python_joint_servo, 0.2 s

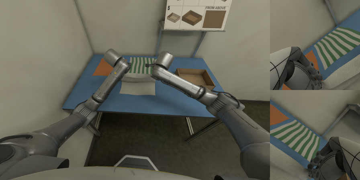R joints 51 31 -52 103 21 -85 65, 715 -90 929, 10 0 -99, 99 0 10, 0, tips 17 41 133, 26 54 136, 4 52 135, -11 51 131. L joints 37 14 -23 101 6 -90 35, 717 147 928, 11 0 -99, -99 -1 -11, 0, tips 16 -36 133, 25 -50 134, 8 -49 134, -11 -51 131. Torso joints 722. Base. Head 5 50. Camera 133 6 1416, 64 6 -77, 9 -100 0
right.servo_j([0.885, 0.548, -0.907, 1.790, 0.369, -1.485, 1.139])
right.gripper.move(0.000)
right.move_thumb(0.017, 0.041, 0.133)
right.move_index(0.026, 0.054, 0.136)
right.move_middle(0.004, 0.052, 0.135)
right.move_ring(-0.011, 0.051, 0.131)
left.servo_j([0.645, 0.252, -0.400, 1.765, 0.102, -1.577, 0.608])
left.gripper.move(0.000)
left.move_thumb(0.016, -0.036, 0.133)
left.move_index(0.025, -0.050, 0.134)
left.move_middle(0.008, -0.049, 0.134)
left.move_ring(-0.011, -0.051, 0.131)
torso.move(0.722)
base.move(0.000, 0.000, 0.000)
head.move(0.086, 0.871)

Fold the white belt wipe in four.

right.servo_j([0.903, 0.527, -0.908, 1.703, 0.406, -1.450, 1.108])
right.move_thumb(0.021, 0.074, 0.116)
right.move_index(0.018, 0.030, 0.124)
right.move_middle(0.005, 0.043, 0.129)
right.move_ring(-0.011, 0.052, 0.131)
left.servo_j([0.676, 0.246, -0.394, 1.673, 0.134, -1.555, 0.597])
left.move_thumb(0.020, -0.069, 0.118)
left.move_index(0.019, -0.031, 0.124)
left.move_middle(0.005, -0.041, 0.129)
